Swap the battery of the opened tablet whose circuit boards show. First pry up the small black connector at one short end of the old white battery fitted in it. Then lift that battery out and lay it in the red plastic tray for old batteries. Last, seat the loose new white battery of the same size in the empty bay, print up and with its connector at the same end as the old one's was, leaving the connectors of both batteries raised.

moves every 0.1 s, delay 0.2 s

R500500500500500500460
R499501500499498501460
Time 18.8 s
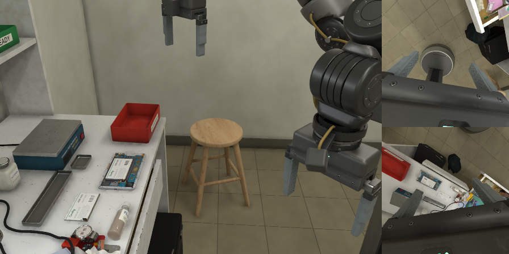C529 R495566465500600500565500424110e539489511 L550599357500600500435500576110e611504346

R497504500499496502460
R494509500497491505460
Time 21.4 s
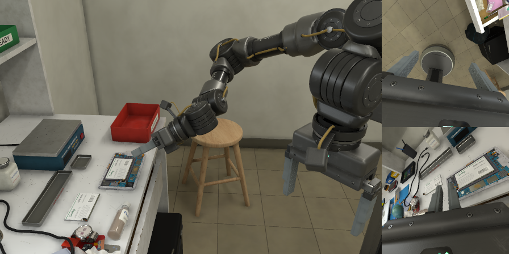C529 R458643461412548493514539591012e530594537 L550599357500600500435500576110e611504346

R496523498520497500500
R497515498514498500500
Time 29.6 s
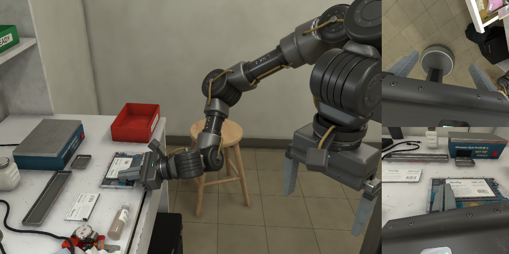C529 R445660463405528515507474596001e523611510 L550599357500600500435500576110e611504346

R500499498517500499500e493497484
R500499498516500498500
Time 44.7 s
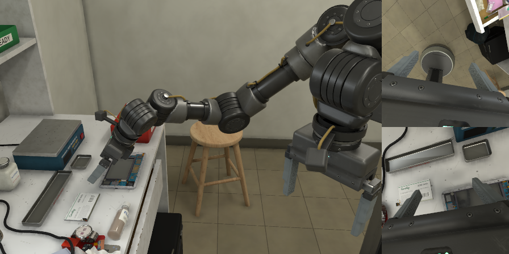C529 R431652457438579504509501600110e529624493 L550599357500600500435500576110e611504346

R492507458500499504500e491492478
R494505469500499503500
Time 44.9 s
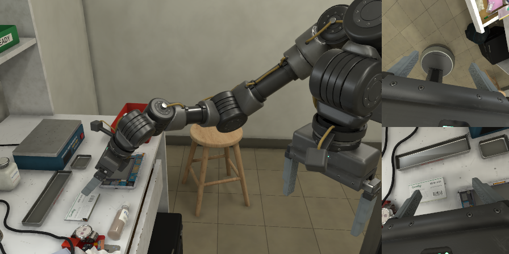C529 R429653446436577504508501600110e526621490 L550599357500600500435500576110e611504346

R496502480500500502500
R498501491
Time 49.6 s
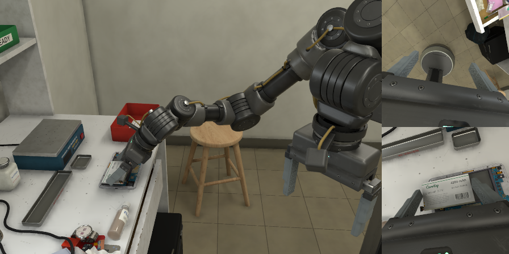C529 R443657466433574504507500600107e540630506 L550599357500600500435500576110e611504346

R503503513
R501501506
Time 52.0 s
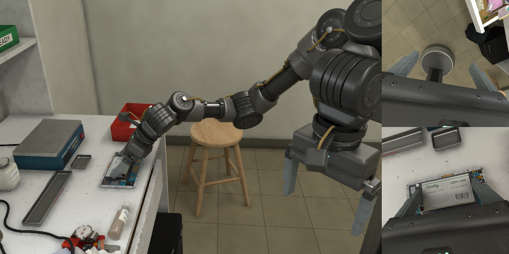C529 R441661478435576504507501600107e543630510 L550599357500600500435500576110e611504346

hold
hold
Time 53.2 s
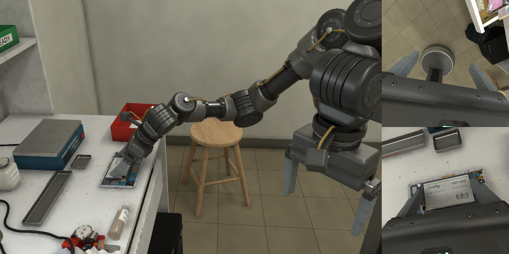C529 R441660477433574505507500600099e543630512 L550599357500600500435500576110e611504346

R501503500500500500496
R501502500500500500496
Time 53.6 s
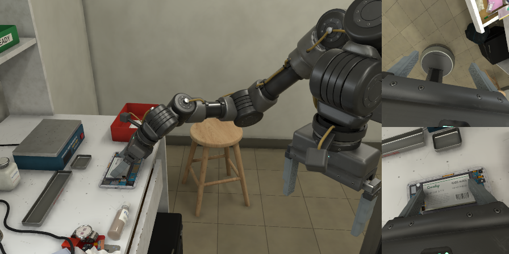C529 R441661477433574505507500600092e543629512 L550599357500600500435500576110e611504346

R500502500500500499496
R500502500500500499496
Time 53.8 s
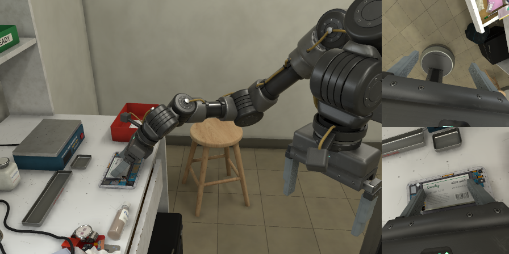C529 R441661477433574505507500600088e543629513 L550599357500600500435500576110e611504346

hold
R500501500
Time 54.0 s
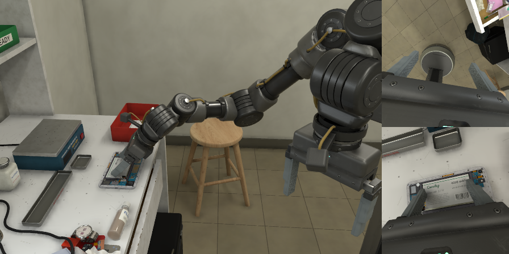C529 R441661477433574505507500600084e543629513 L550599357500600500435500576110e611504346

R500500500
R501496500
R501490500
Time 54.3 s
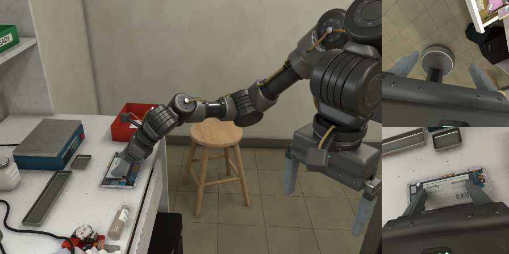C529 R441661477433574505507500600084e543629512 L550599357500600500435500576110e611504346

R504482499
R509476499
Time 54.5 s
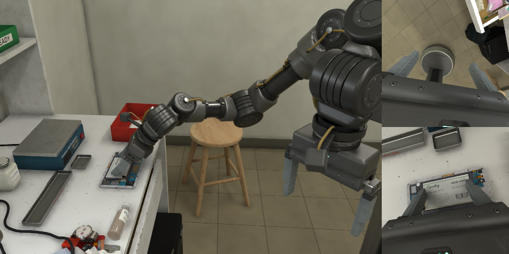C529 R442660477433574505507500600084e543630512 L550599357500600500435500576110e611504346

R512472499
R515470498
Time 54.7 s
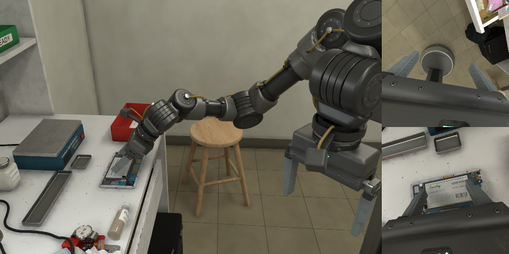C529 R443656477433574505507500600084e543630511 L550599357500600500435500576110e611504346

R514474499
R510482499
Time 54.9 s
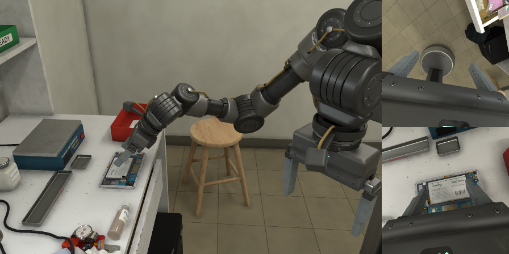C529 R445650477433574505507500600084e544632507 L550599357500600500435500576110e611504346

R506489500
hold
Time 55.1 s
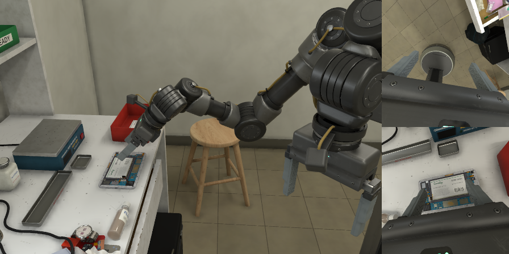C529 R448645477433574505507500600084e545635500 L550599357500600500435500576110e611504346

hold
R500500500
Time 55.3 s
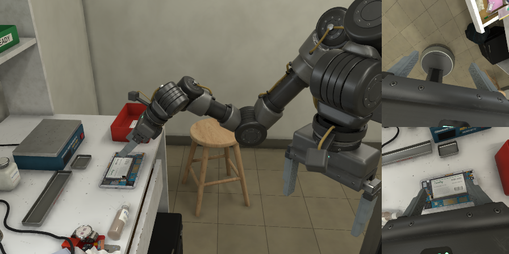C529 R449643477433574505507500600084e545636494 L550599357500600500435500576110e611504346

hold
hold
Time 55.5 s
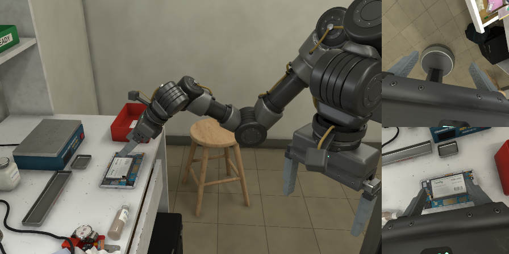C529 R449644477433574505507500600084e545636494 L550599357500600500435500576110e611504346

hold
hold
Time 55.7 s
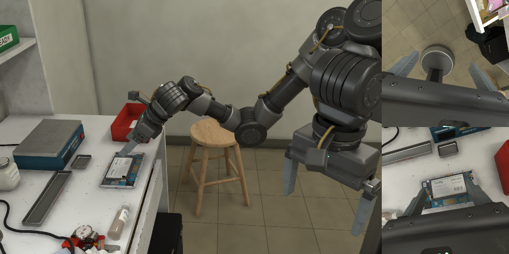C529 R449643477433574505507500600084e545636494 L550599357500600500435500576110e611504346

hold
hold
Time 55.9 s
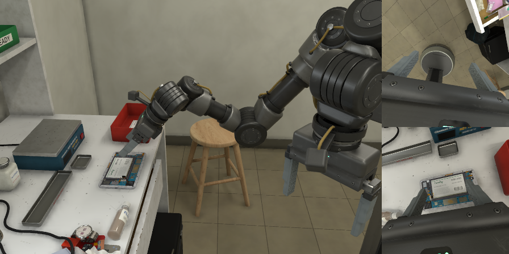C529 R449643477433574505507500600084e545636494 L550599357500600500435500576110e611504346

hold
hold
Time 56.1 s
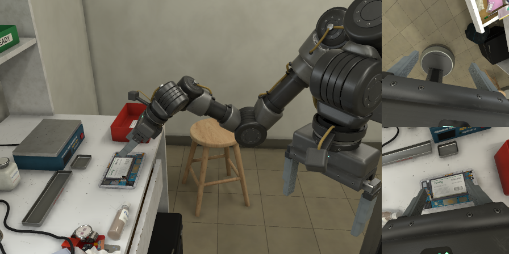C529 R449644477433574505507500600084e545636494 L550599357500600500435500576110e611504346

done
